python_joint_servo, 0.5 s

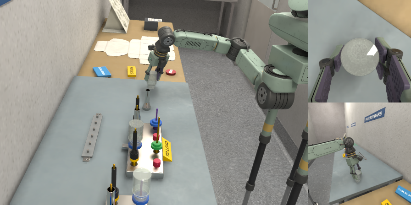R joints 97 99 -80 98 81 -92 -109, 605 -456 61, 12 -33 -94, -94 -34 0, 50. Torso joints 599. Base. Camera 1009 981 715, -25 -84 -47, -97 25 7
arm.servo_j([1.687, 1.730, -1.395, 1.706, 1.409, -1.609, -1.904])
arm.gripper.move(0.050)
torso.move(0.599)
base.move(0.000, 0.000, 0.000)

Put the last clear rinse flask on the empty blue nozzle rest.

arm.servo_j([1.684, 1.757, -1.352, 1.685, 1.442, -1.639, -1.946])
arm.gripper.move(0.046)
